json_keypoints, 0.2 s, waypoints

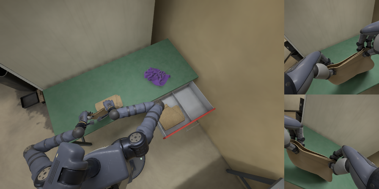R 433 -83 1152, 15 18 -97, 98 10 17, 0, tips 15 45 122, 22 58 127, 4 57 126, -13 49 122, -28 52 109. L 420 46 1140, 19 -33 -92, -98 -12 -16, 0, tips 15 -37 126, 21 -52 126, 3 -51 127, -13 -47 121, -28 -49 109. Base. Camera 47 -230 2183, 35 -15 -92, -36 -93 1
{"right": {"points": [415.3, -104.4, 1269.0, 423.4, -84.4, 1150.5, 443.0, -82.3, 1153.9], "thumb": [15.1, 44.8, 121.9], "index": [22.0, 58.3, 126.6], "middle": [4.4, 57.1, 125.8], "ring": [-12.7, 49.5, 121.6], "little": [-27.9, 51.8, 109.4]}, "left": {"points": [397.3, 86.3, 1250.7, 410.3, 45.0, 1138.4, 429.9, 47.3, 1141.6], "thumb": [15.1, -37.0, 125.8], "index": [21.4, -52.3, 126.2], "middle": [3.1, -50.6, 126.7], "ring": [-13.0, -47.1, 121.4], "little": [-27.9, -48.8, 109.3]}, "base": [0.0, 0.0, 0.000]}

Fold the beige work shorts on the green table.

{"right": {"points": [402.6, -105.1, 1266.2, 408.9, -85.3, 1147.6, 428.6, -83.3, 1150.7], "thumb": [20.8, 79.4, 100.1], "index": [18.8, 31.2, 113.3], "middle": [5.0, 43.9, 119.1], "ring": [-12.7, 49.2, 121.5], "little": [-28.0, 51.7, 109.4]}, "left": {"points": [383.9, 84.7, 1247.0, 395.4, 42.9, 1134.7, 415.1, 45.2, 1137.6], "thumb": [22.1, -85.4, 97.1], "index": [18.3, -26.6, 113.0], "middle": [5.5, -35.2, 118.0], "ring": [-12.9, -47.7, 121.3], "little": [-27.7, -49.5, 109.3]}, "base": [-0.1, 0.0, 0.000]}
